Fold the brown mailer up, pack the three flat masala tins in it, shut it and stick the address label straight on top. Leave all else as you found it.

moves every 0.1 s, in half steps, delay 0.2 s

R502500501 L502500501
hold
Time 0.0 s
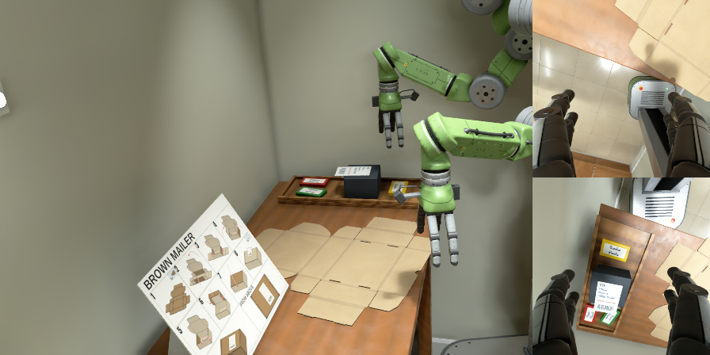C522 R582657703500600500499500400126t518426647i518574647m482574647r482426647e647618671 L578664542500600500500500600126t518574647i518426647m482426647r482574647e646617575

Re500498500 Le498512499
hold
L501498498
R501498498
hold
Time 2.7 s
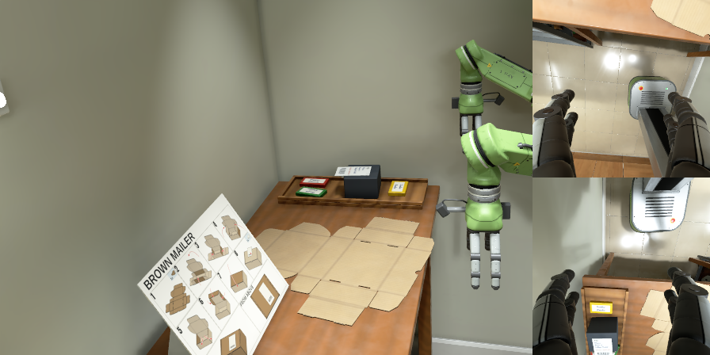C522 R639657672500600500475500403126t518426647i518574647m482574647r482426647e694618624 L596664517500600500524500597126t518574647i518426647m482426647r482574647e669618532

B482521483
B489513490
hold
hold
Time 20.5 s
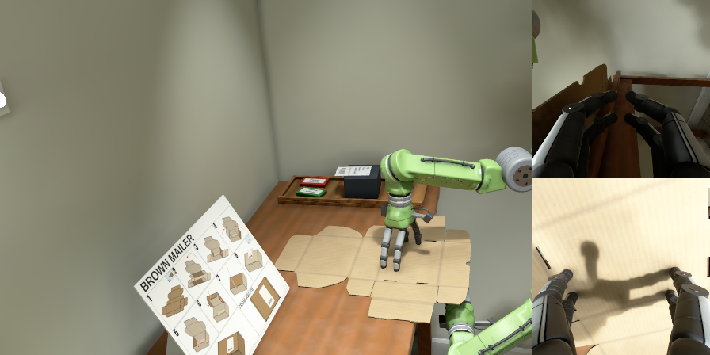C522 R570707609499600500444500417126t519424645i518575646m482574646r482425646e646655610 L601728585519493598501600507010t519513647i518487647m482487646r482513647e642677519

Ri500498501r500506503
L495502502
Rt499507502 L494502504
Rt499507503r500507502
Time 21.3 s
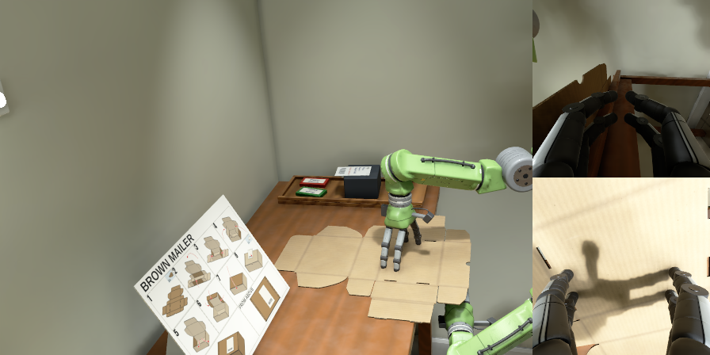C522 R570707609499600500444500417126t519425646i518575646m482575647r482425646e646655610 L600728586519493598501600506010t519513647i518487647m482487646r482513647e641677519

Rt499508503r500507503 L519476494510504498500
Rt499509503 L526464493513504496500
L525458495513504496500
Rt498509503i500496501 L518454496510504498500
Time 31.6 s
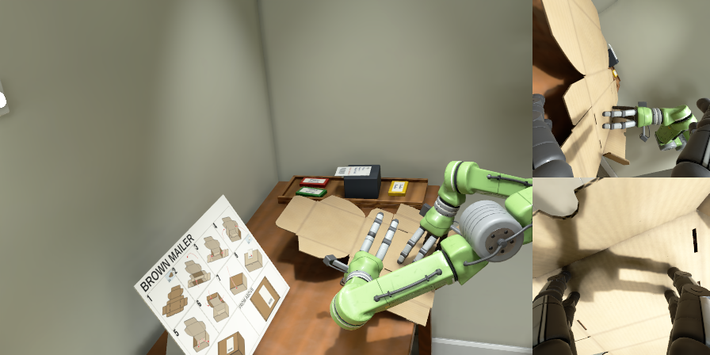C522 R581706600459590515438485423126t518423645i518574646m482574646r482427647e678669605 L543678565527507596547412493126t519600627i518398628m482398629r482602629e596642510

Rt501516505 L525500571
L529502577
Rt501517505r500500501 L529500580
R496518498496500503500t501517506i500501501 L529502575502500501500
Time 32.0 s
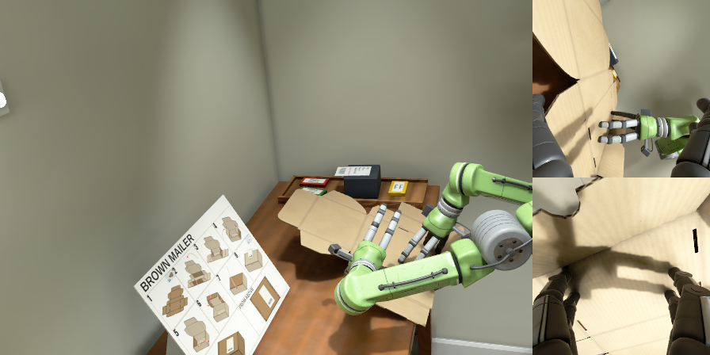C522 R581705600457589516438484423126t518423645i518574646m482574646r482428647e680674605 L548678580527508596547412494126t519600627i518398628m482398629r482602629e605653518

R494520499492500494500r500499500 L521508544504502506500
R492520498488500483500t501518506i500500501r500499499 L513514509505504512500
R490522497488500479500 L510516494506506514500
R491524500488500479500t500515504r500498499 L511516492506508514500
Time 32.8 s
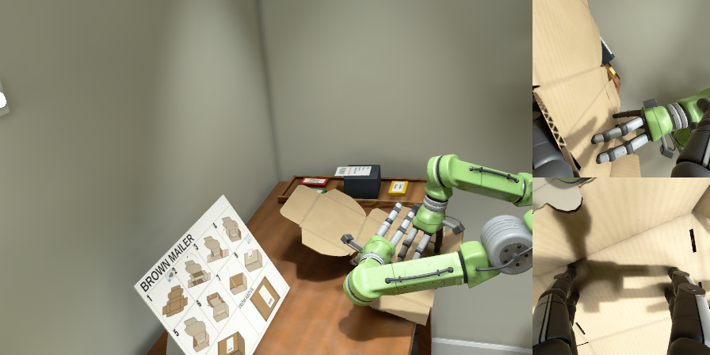C522 R580706601479597506436491424126t519430648i518574647m482574646r482426647e667666606 L556683588532507595560422486126t519600627i518396627m482398629r482602629e609658522

R496534498492502471500i500501499m500500501e453474504 L513512493504506515500
R498536499494502472500t499509502e455476504 L513512491505508516500
R501534498496500480500e469486500 L515510487504512522500i500504504
Rt499508502e485498499 L520508483505516530500i500505504
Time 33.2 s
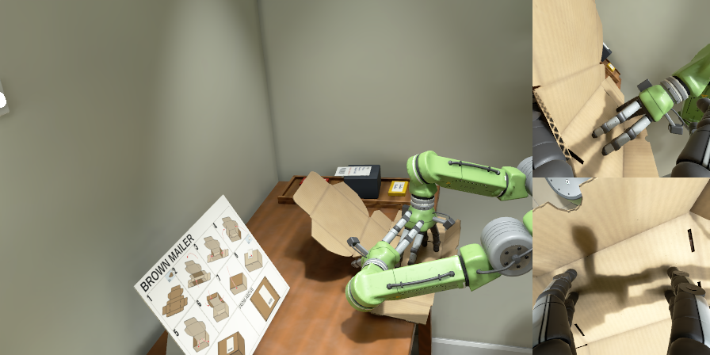C522 R579707601493600501435496424126t519429647i518573647m482574646r482426646e660662606 L558686586535507593567428481126t519600627i518395626m482397628r482602629e609659522

Ri500501499 L521506481506518532500
Rt499508503r500500501 L521508479506518532500i500506505m500502502
Rt499507503i500499500 L521510479504518533500i500505504m500502502
Ri500500501r500501501 L521512481504518533500
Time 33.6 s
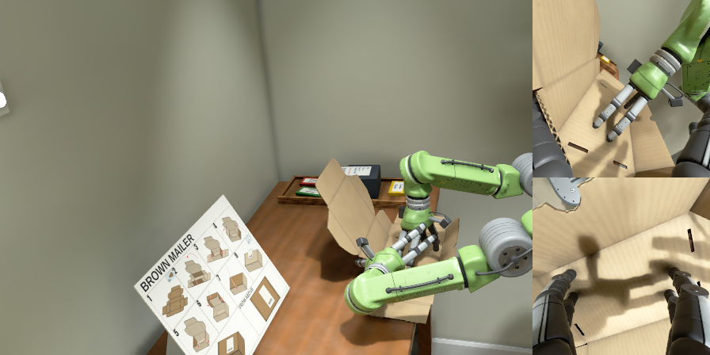C522 R579707601497600499435497424126t519428647i518574646m482574647r482425646e656659607 L562689582543511589577444470126t519600627i518397628m482396628r482602629e608658521

Rt499507503 L519514480506518532500m500504503
Rt499506502 L518516482506518532500
Rm500502499 L518520487506512532500
L515524492508506533500m500504503
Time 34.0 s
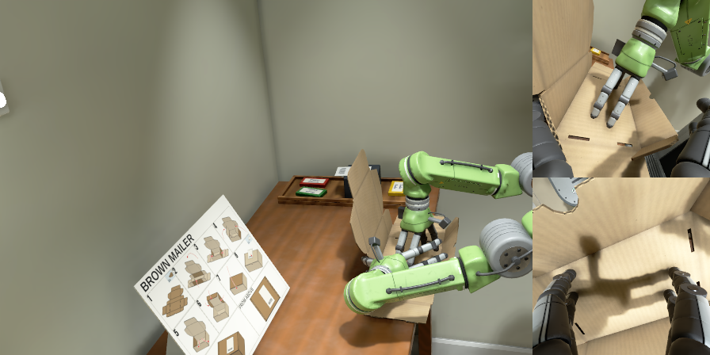C522 R579707600498600500435499424126t518428648i518574647m482573647r482425647e656659606 L567693577551520583584467456126t519600627i518398629m482396628r482602629e608658520

Rt499505502r500502501 L516530495509502536500i500503502
Ri500499499 L515530496510500534500
R507530499499500497500t499504501m500503499 L512520499507500521500
Li500502501
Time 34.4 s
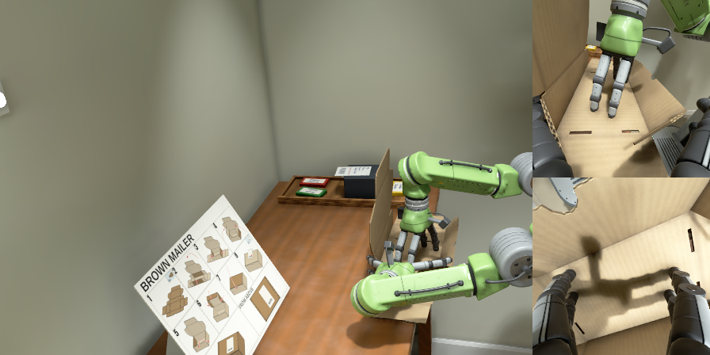C522 R579707600499600500435499424126t518427647i518574647m482573647r482425646e655658606 L570699575547526584588491454126t519600627i518399629m482398629r482602629e615666519

Rr500503501 Li500501501
R506528501
Rt500504502r500504501 L505504503t500497503i500502501r500497502
L504510500504494502500t500491508i500501501m500500501r500490506
Ri500500501r500504501 L504514497509486504500t500488510m500501500r500487508
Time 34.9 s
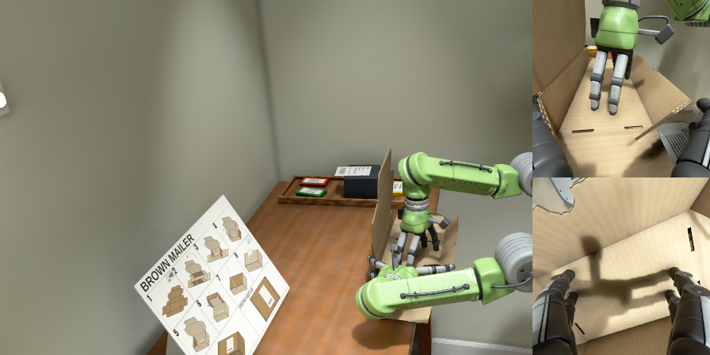C522 R579707600499600500435500424126t518427647i518574646m482574646r482425646e655658606 L570700575546527585589494454126t519600628i518398629m482399629r482601629e616667519

L503518495509482504500t500495504m500500499r500487508
Rr500504501 L501518498510482503500m500500499r500496503
L500512509506488501500t499493504i500508506m500505504r500497502
Rt501503501m500501500 L498506521502494501500
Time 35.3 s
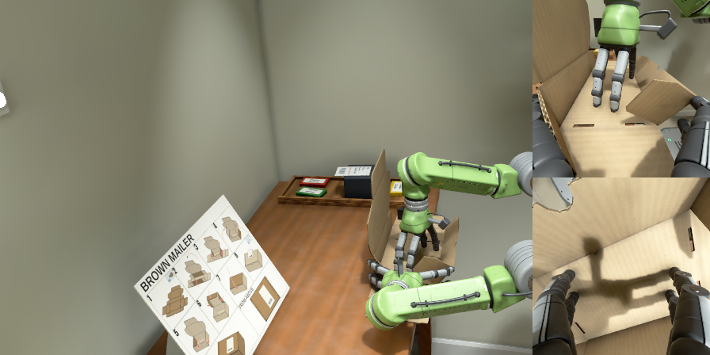C522 R579707600500600501435500424126t518427647i518574646m482574646r482426646e655658606 L570703574536522591593499464126t519597631i518397628m482401631r482588638e622672517

L496504522t499489507i500509507m500505504r500497501
L490504520r500497501
Rt501503501i500499500 L488504519i500508506
L488504519
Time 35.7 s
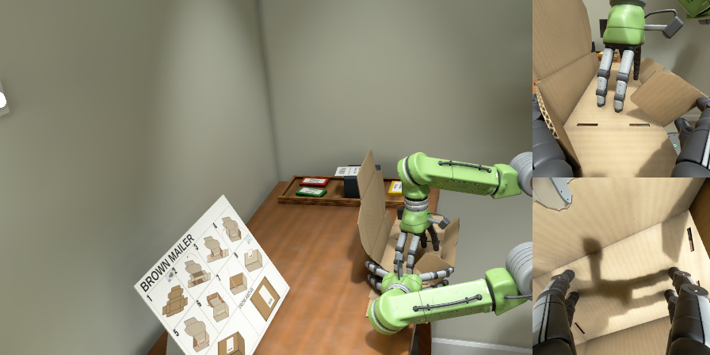C522 R579707600499600500435500424126t518426647i518574647m482574647r482426646e655658606 L568703576535520592594499465126t519600629i518399630m482405634r482587638e620671517

L492504516
Rm500502499r500503502 L497504514
Li500505504m500501501r500494504
Rr500503502
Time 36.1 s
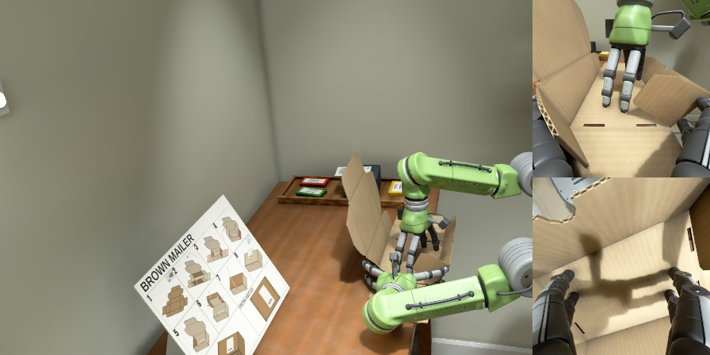C522 R579707600499600501435500424126t518426646i518574646m482574647r482426646e655658606 L566703577536520591593498464126t520600629i518401631m482406635r482590636e618669518

Ri500500501
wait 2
L501504503500506504500t499494504i500502502r500496502
L504502493500514504500t501500500i500500501r500500499
L510502494500510504500t501504497i500499500m500498499r500504498
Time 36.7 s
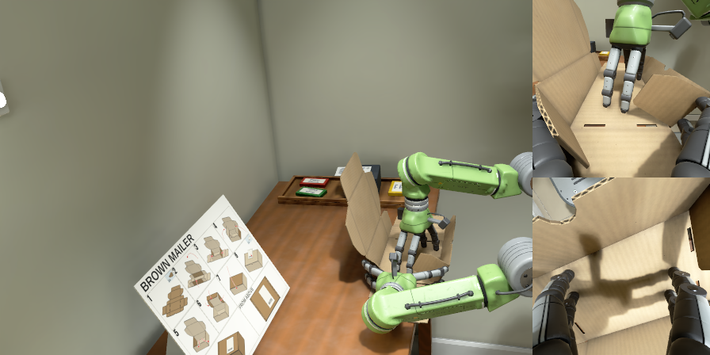C522 R579707600499600500435500424126t518426646i518574647m482574647r482426647e655658606 L566703577537520591593498463126t519598630i518400631m482407636r482589637e617669518

Rt501504502m500502499 L517500497i500501501m500497499r500505497
Ri500499500 L521500499m500497498r500504497
L520500501r500502498
L515502505499496502500i500505504m500502501
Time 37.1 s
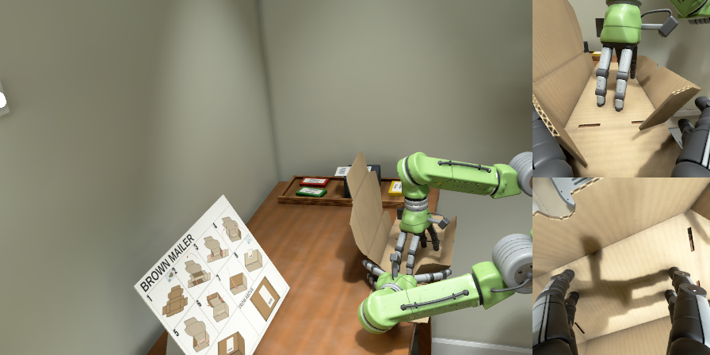C522 R579707600499600500435500424126t519426647i518574647m482574646r482426647e655658606 L568703575541520589591500458126t520599629i518394626m482402633r482591636e615667518

L511502510500492500500i500506505m500504503
L510502512500490500500i500506505m500505504
L508502511497490501500i500506505m500506505
Rt500504501r500503500 L507502508497494501500i500506505m500507505
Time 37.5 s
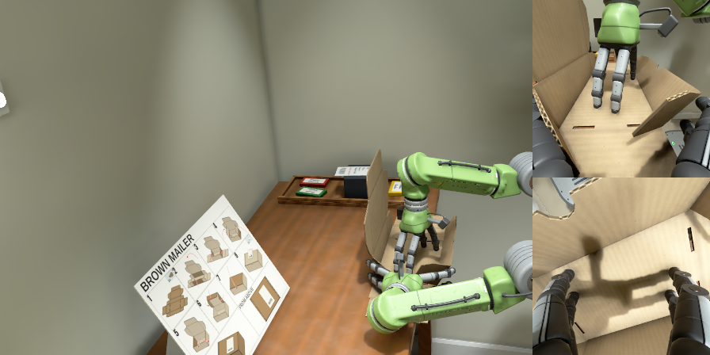C522 R579707600500600501435500424126t519426647i518574646m482574646r482426647e655658606 L570703576535520591593500464126t520600628i518396627m482400631r482592634e623672518

L506502505500498500500i500506505m500507505
Li500507505m500508506
Rt500503502i500498501r500502501 Lt499499501m500509506
Li500507505m500509507
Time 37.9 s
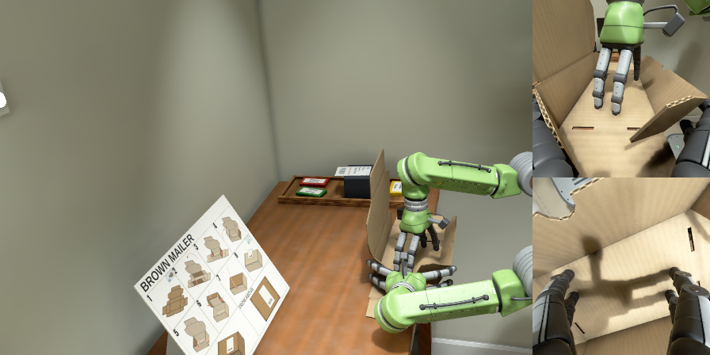C522 R579707600500600500435500424126t518426646i518574646m482574646r482426646e655658606 L570703577532520593595501467126t520600628i518397628m482400631r482592634e626674518

Rt500504502 Lm500509507
Rm500502500 Lm500509507
L503502504t499501499i500501501m500498498r500495504
Rr500503502 L499504506m500497497
L496502507r500495504
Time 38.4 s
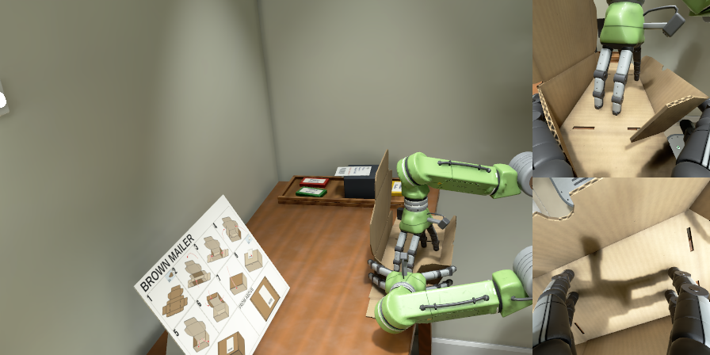C522 R579707600500600500435500424126t518426647i518574647m482574646r482426646e655658606 L570703577531520593595501468126t519600628i518400630m482401632r482592634e626674517

L493502505i500500501m500498498r500495504
Rt501503501m500501499 L493502505t500499501i500501501r500499501
L493502505t500495504i500509507m500506505r500492504
L491502504i500512509
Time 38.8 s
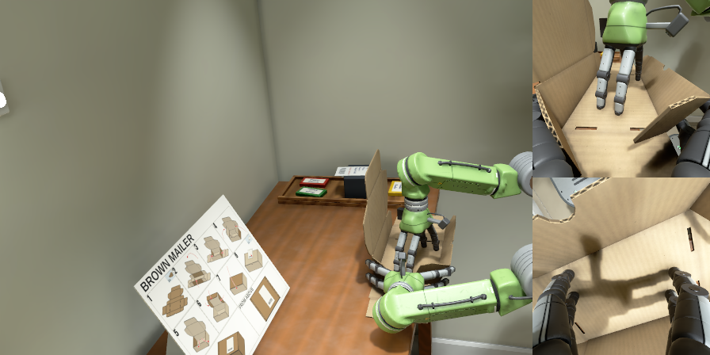C522 R579707600500600501435500424126t518426647i518574647m482575647r482426647e655658606 L569703577532520593595501468126t518602627i518397628m482399629r482587639e624673518

L491502504t500496502r500492503
Rr500503501 L491500504t500498501i500507505m500503502
Rm500501500 L494500504
Rm500500501 L494500504t500499501i500505504
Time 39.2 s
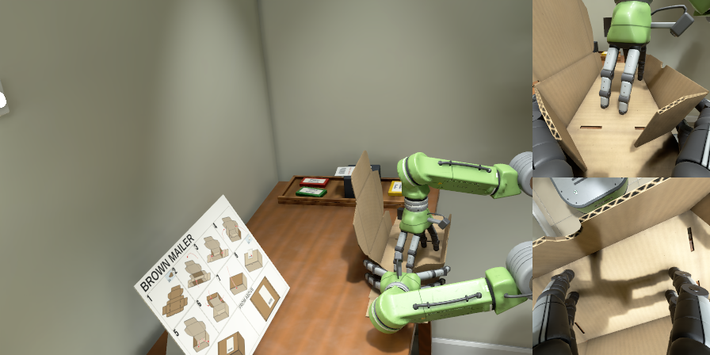C522 R579707600499600501435500424126t518426647i518574646m482575646r482426647e655658606 L567703578532520593595500467126t518597630i518401631m482404634r482587639e621671518

Lt500498501i500506505m500502501r500490505
Rm500499500r500502500 Lt500498502i500508506m500503502r500488506
Rt501502501 Lt500497502i500509507m500504503r500486507
L499500502t500497502i500510507m500504503r500485507
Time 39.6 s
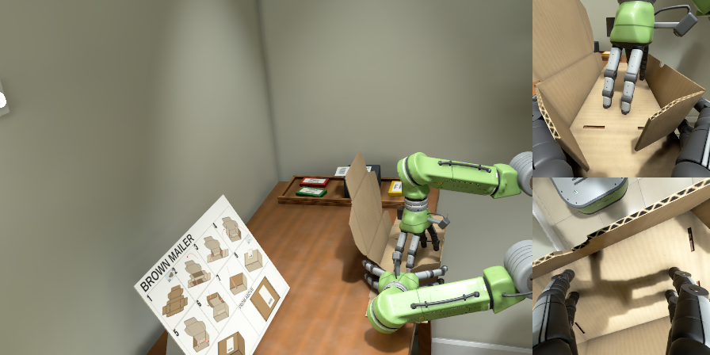C522 R579707600499600501435500424126t518426647i518574646m482575647r482426647e655658606 L566703578532520593595500468126t518596631i518401631m482406635r482588638e621671518

Ri500498501 Lt500497502i500511508m500505503r500483508
R501500503500500500500i500498501 L501500503500500500500t500497502i500512508m500505503r500482508
Lt500497502i500513508m500506503r500481508
Rr500501501 L501500503t500497502i500513508m500506504r500480508
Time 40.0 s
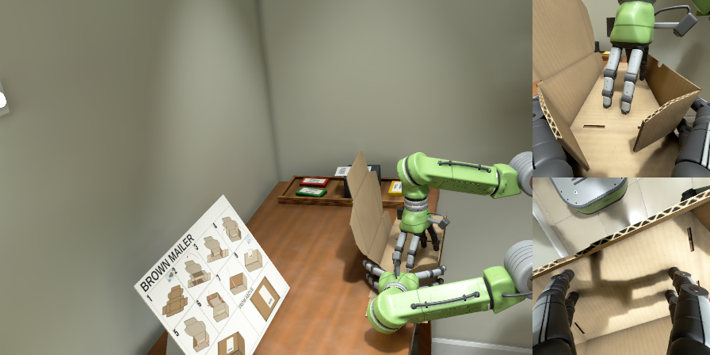C522 R579707600499600500435500424126t519425647i518574647m482574646r482426646e655658606 L566703578531520593595500468126t518593633i518403633m482410638r482587639e621671518

Rt499500499r500499500 Lt500497502i500512507m500507504r500480508
Lt500497502i500513507m500508504r500479508
Lt500497501i500513506m500510504r500478507
Rr500499500 Lt500497501i500513506m500511505r500478507
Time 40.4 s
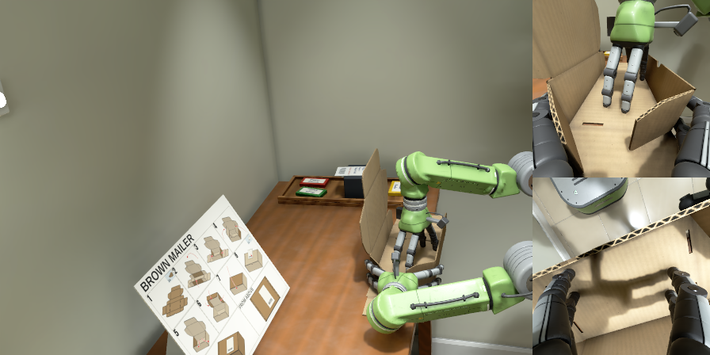C522 R578707601500600500435500424126t519427647i518573647m482574646r482427647e655658606 L566703578531520593595499468126t518589636i518410638m482413640r482582641e621671518

Lt500497501i500513506m500512505r500477507
Ri500500499 Lt500497501i500513506m500512506r500476507
Rt500500501i500500499 L504500502499502502500t500498501
Li500513506
R503502499i500501500 L504502500498502504500
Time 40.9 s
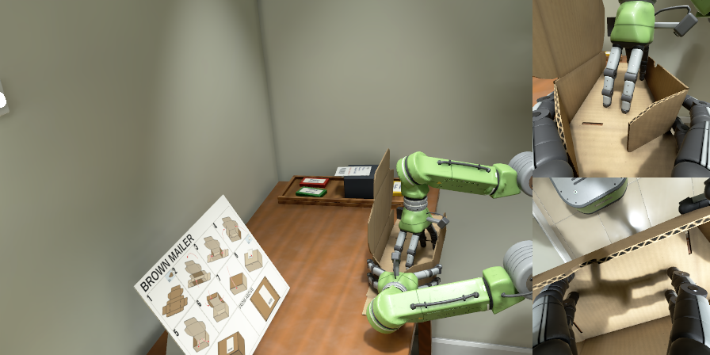C522 R578707601499600500435500424126t518426646i518573647m482574646r482426647e655658606 L566703578532520593595499468126t518584638i518414640m482414640r482580642e621671518

hold
hold
Lr500477507
hold
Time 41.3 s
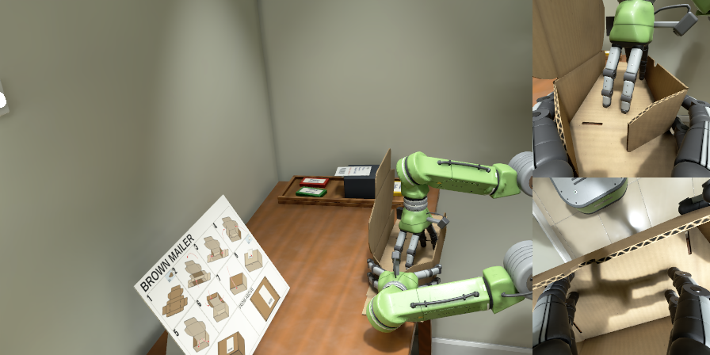C522 R579707600499600501435500424126t518426647i518573647m482574646r482426647e655658606 L566703578532521592595500468126t518583638i518414639m482413640r482580642e621671518

hold
hold
Rm500500501
Ri500501501
Rt500500499i500501500
Ri500501500
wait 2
Rm500500499
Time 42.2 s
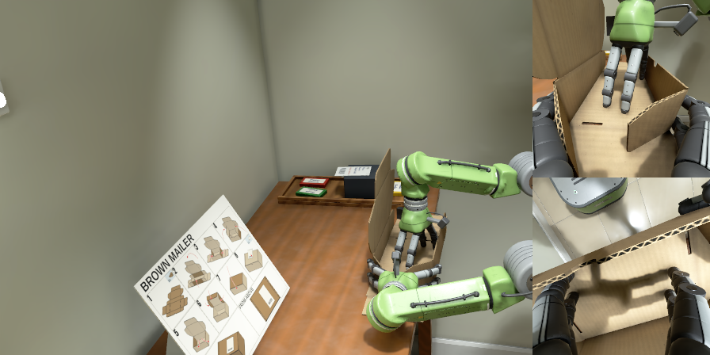C522 R579707601499600500435500424126t518426646i518574647m482574647r482426647e655658606 L566703578532521592595499468126t518583638i518414639m482413640r482580642e621671518

Ri500501499 L504502502501502503500
Rt500500501
hold
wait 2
Ri500502500
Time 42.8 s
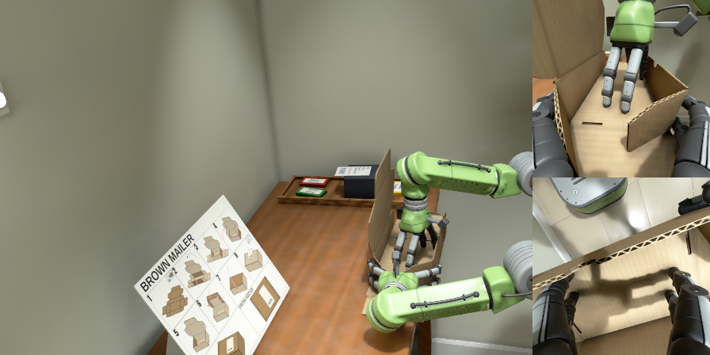C522 R579707600499600501435500424126t518426647i518575647m482574646r482426647e655658606 L566703578532521593595500468126t518583638i518414639m482414640r482580642e621671518

Rt500501500
Ri500501500r500501499
hold
Rm500499500
hold
Ri500500499r500499501
Ri500499500
Rm500500501r500500501
Ri500499500
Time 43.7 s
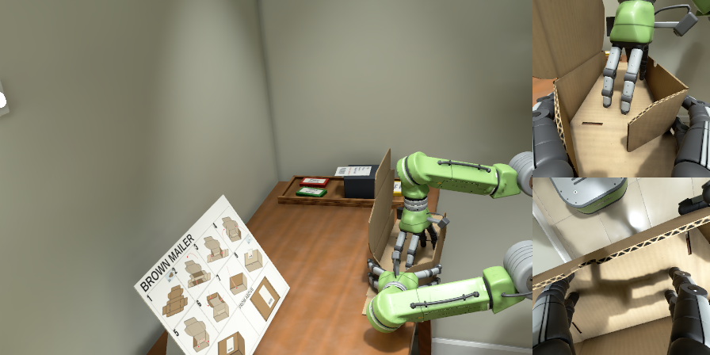C522 R579707600499600500435500424126t518426646i518575646m482574646r482426646e655658606 L566703578532521593595500468126t518583638i518414639m482414640r482580642e621671518

hold
hold
Rm500499500
Ri500499501
Rr500501500
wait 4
Ri500498500
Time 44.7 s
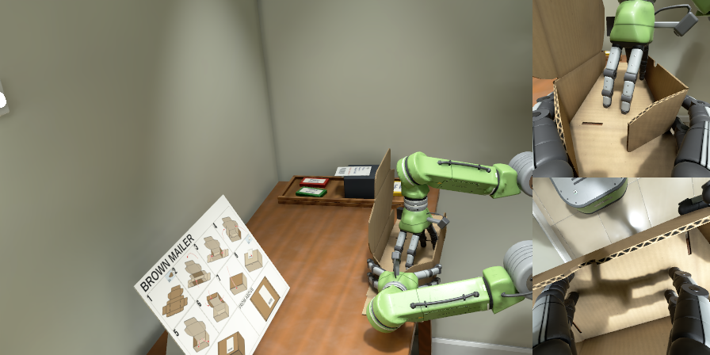C522 R579707600499600500435500424126t518426646i518574646m482574647r482426646e655658606 L566703578532521593595500468126t518583638i518414639m482414640r482580642e621671518

hold
Ri500498501
hold
hold
hold
Rt500501501
Rr500501501
hold
Rt500502500
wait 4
Rt500501500
hold
R501494503500496500500m500500501
R499464511498484499500t500500501r500502500
R497430523496474500500t500499500i500499500r500501499
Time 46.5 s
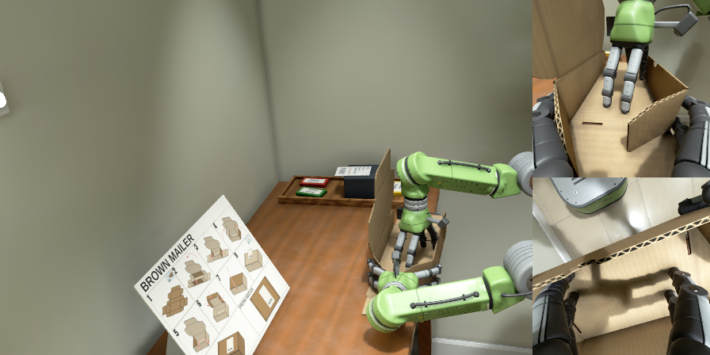C522 R579707600499600501435500424126t518427646i518574647m482574647r482426647e655658606 L566703578532521593595500468126t518583638i518414639m482414640r482580642e621671518

R505418547487482504500i500501499m500500499r500499499
R516426566479496507500
R524440572475510505500m500500499
R525454571472518502500
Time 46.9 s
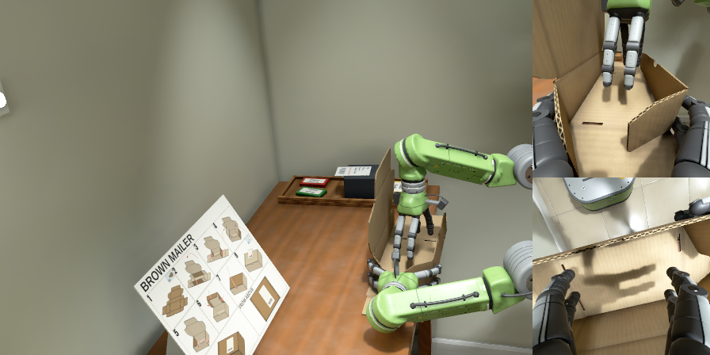C522 R578695606498600496445495417126t518426647i518573647m482574647r482427647e654652610 L566703578532521593595500468126t518583638i518414639m482414640r482580642e621671518

R524470559474524498500 L504502500
R523480547476526495500
R523486538477528493500
R521490535477528493500
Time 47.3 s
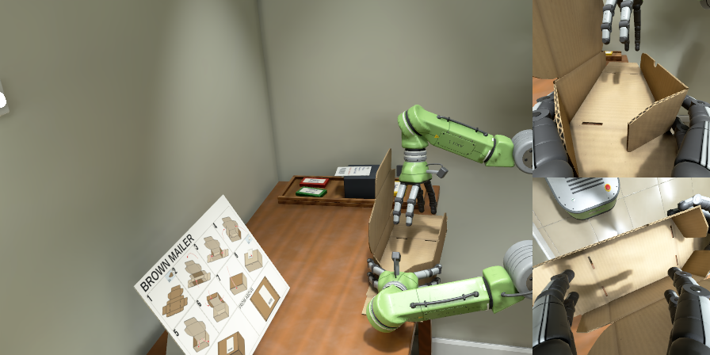C522 R583684620493597476436478426126t518426646i518574646m482574646r482426646e659647619 L566703578532521592595500467126t518583638i518414639m482414640r482580642e621671518

R521494533479528494500
R522494531479528494500
R521494529479528494500
R521496529478528491500e513500522
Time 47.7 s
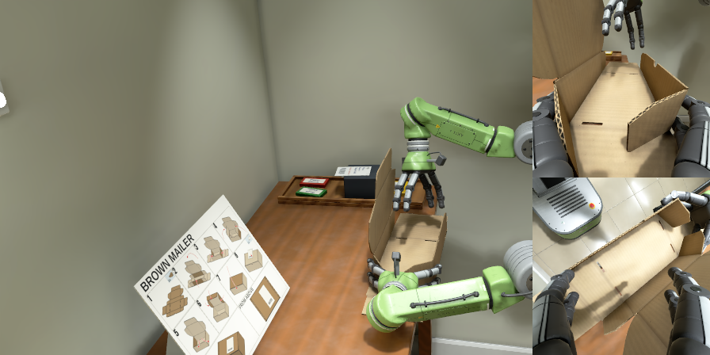C522 R588682628491591460420470449126t518426646i518574646m482574646r482426646e664643626 L566703578532521592595500467126t518583638i518414639m482414640r482580642e621671518

R521498530478528491500e512502521
R519498530479528492500e515498519
R519500530479528492500
R519504530480528490500
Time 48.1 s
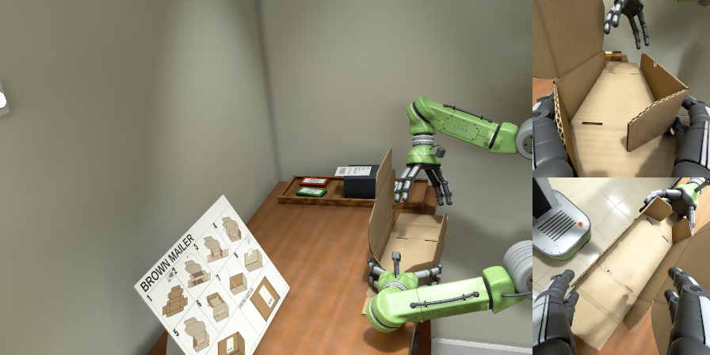C522 R592681634486584447409468473126t518426646i518574646m482574646r482426646e668643631 L566703578532521592595500467126t518583638i518414639m482414640r482580642e621671518

R515508532481528488500e508510520
R511514532481528488500e503514521
R506520532482528487500e501510521
R504526533483528485500
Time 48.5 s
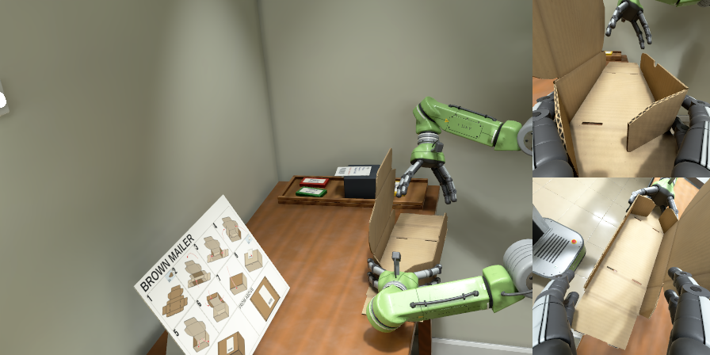C522 R595682640481578440404472495126t518426646i518574646m482574646r482426646e670643634 L566703578532521592595500467126t518583638i518414639m482414640r482580642e621671518

R499536533485528481500
R496542534486526479500
R493546537488526480500
R493542532489524481500e484516528 Le497496501
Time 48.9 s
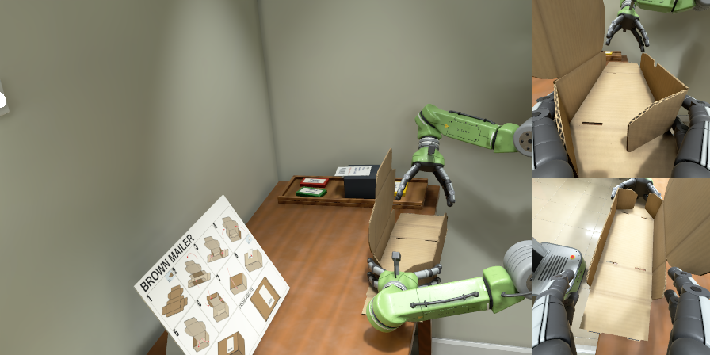C522 R595689648476571434403488522126t518426646i518574646m482574646r482426646e668645640 L566703578532521592595500467126t518583638i518414640m482414640r482580642e621671518

R497524519495514488500e490512515
Re497504505
hold
hold
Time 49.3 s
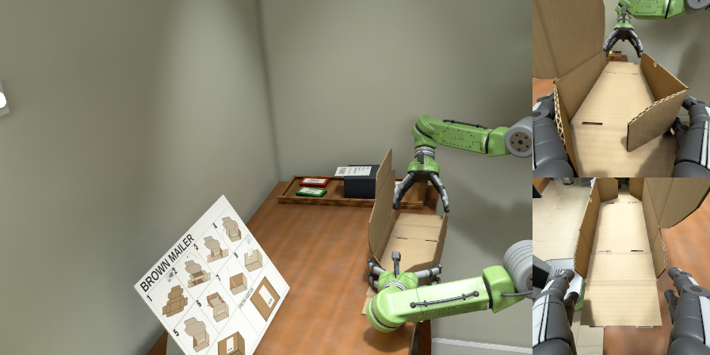C522 R594696654475569432406501535126t518426646i518574646m482574646r482426646e666647644 L566703578532521592595500467126t518583638i518414640m482414640r482580642e621671518

hold
hold
R501500498
R500500496
hold
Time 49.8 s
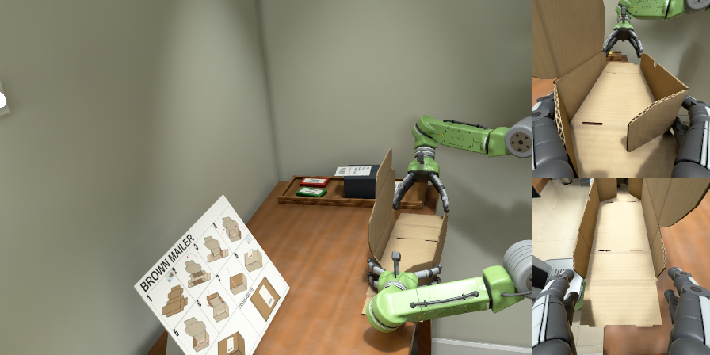C522 R594696654475570433406500535126t518426646i518574646m482574646r482426646e666647644 L566703578532521592594500467126t518583638i518414640m482414640r482580642e621671518

hold
R502498501
hold
Rm500501500
Rt500494498i500505498m500506498r500495498
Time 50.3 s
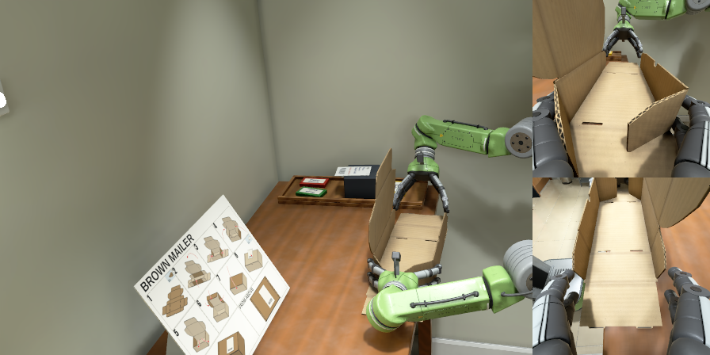C522 R593696654475570433406500535126t518426646i518574646m482574646r482426646e666647644 L566703578532521592594500467126t518583638i518414639m482414640r482580642e621671518

Rt500485491i500515492m500515492r500485492
Rt500477484i500523486m500523486r500477486
Rt500479484i500523485m500522485r500477485
Rt500487489i500516489m500515489r500484489
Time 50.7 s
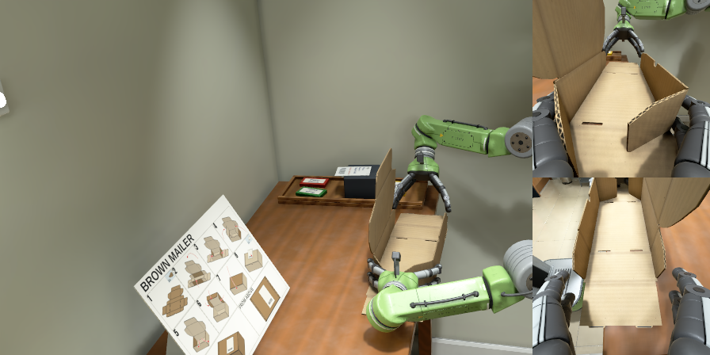C522 R593696654475570433406500535126t518416641i518583642m482583642r482417642e666647644 L566703578532521592594500467126t518583638i518414640m482414640r482580642e621671518

Ri500508494r500492494
Rm500503497
hold
hold
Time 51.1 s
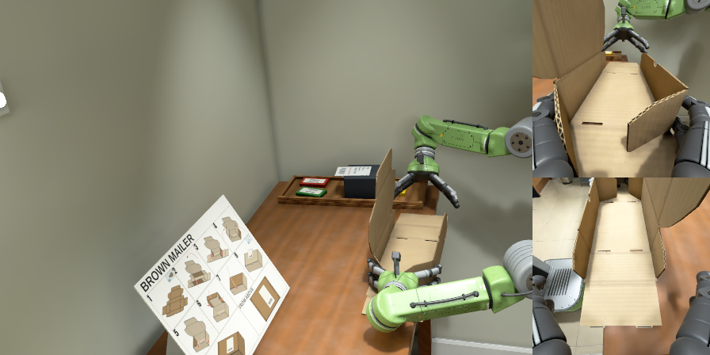C522 R593696654475570433406500535126t518399627i518602629m482601629r482398629e666647644 L566703578532521592594500467126t518583638i518414640m482414640r482580642e621671518

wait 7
R494508477489500504500t500505504i500494504m500494504r500506504
R486520453481500506500t500511508i500488507m500488507r500512507
R483524445478500509500t500511509i500488507m500487508r500512507
R485522450480502508500t500511509i500489507m500488508r500511507
R493514470488502505500t500511508i500489507m500489508r500510507
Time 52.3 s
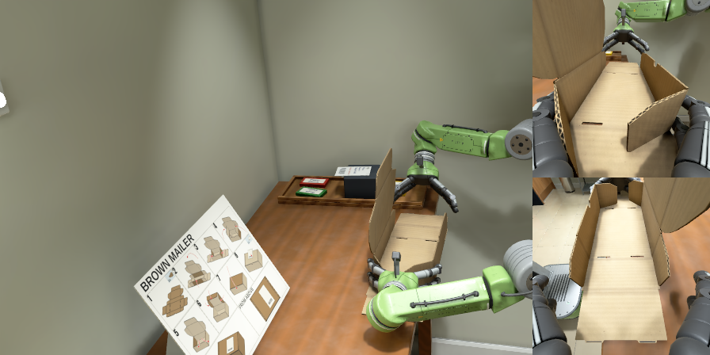C522 R591699647473562427406501535126t518406633i518594634m482594634r482406634e666650642 L566703578532521592594500467126t518583638i518414640m482414640r482580642e621671518

R497502487t500512508i500488509m500488508r500513509
R500498496t500512507i500488508m500487507r500513508
Rt500497497i500487505m500499500r500514505
R502500496i500497501r500515503
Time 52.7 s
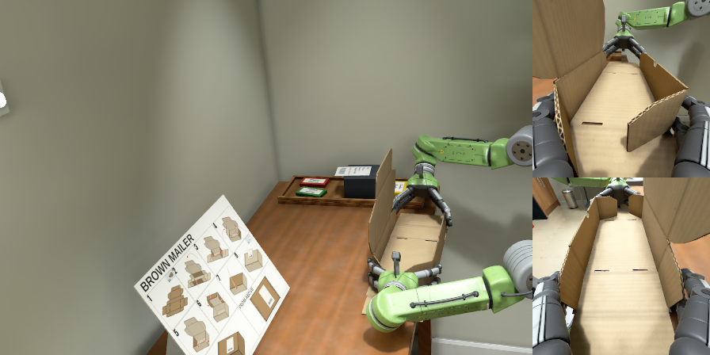C522 R589701641471556422406500535126t518419643i518582643m482581643r482419643e666652641 L566703578532521592594500467126t518583638i518414640m482414640r482580642e621671518

Rt500497498i500497501m500501500r500505501
R499498497t500512506i500482506m500481507r500514505
R499498497t500525509i500461508m500461509r500532506
Rt500532508i500448505m500450506r500547504
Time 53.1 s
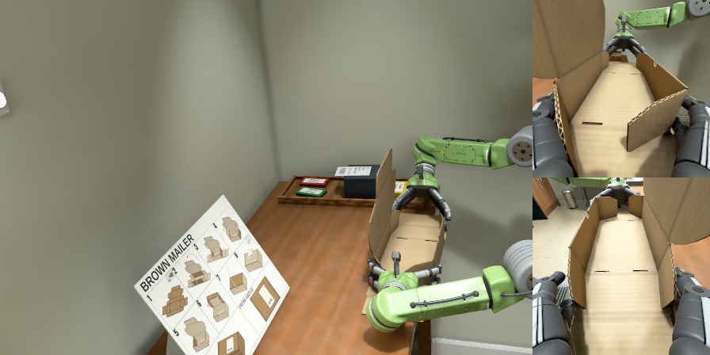C522 R589701641471556422407500535126t518416640i518576645m482580643r482430646e666652641 L566703578532521592594500467126t518583638i518414640m482414640r482580642e621671518

R503500495t500524504i500456501m500461501r500540501
Rt500523503i500462494m500473496r500525495
R502502492t500521498i500467487m500479489r500520488 Lm500510504
Rt500518495i500478490m500492493r500508492 Li500509504m500508503
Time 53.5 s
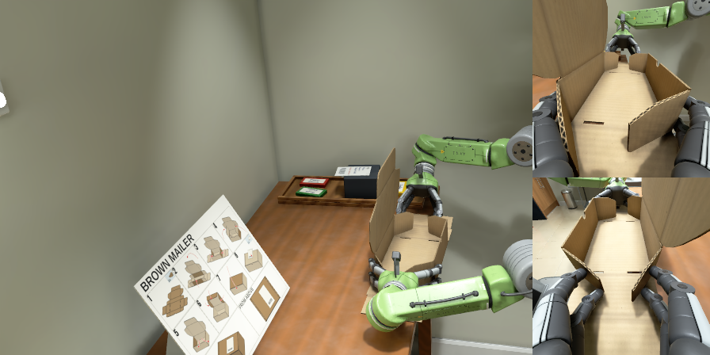C522 R589700641470556423407500536075t518449650i518540652m482529651r482473651e666652641 L567703578533521592594500466126t518584638i518417641m482417642r482583640e621671518

Rt500505496i500494496m500507498r500495498 Lt500498501i500507503m500505502
R501500494t500493498i500505500m500520503r500486502 Lr500473509
R499498493t500487500i500510502m500521503r500483503
R499498493t500502500m500510502r500489502 Li500508504
